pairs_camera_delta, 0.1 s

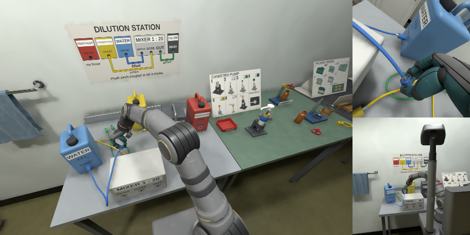R -270 144 683, 13 80 58, -99 11 7, 12, tips 13 26 104, 19 51 106, 5 51 105. Base. Camera 658, 0 -76 -65

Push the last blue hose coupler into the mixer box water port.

position x=-9 y=-11 z=-25 rotation rx=+12.5 ry=-1.5 rz=-2.0 grip=-12 thumb thumb_x=+2 thumb_y=+20 thumb_z=-8 index index_x=-1 index_y=-10 index_z=-4 middle middle_x=-1 middle_y=-10 middle_z=-4 | base forward=+0 left=+0 turn_left=+0.0
